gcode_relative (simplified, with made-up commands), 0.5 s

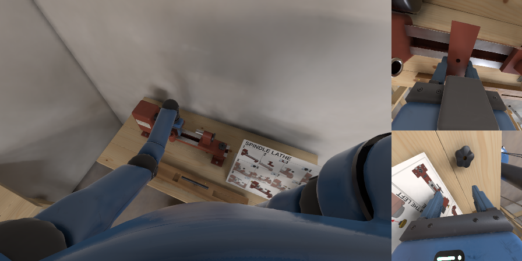R 97 -473 838, -3 19 -98, -72 68 15, 70. L 583 38 894, 0 0 -100, -51 -86 0, 44. Base. Camera 99 -9 1718, 50 -7 -87, -14 -99 0

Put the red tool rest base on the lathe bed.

T2 G91 G1 X0.1 Y-0.1 Z-8.0 A0.0 B0.0 C0.0 S33.8
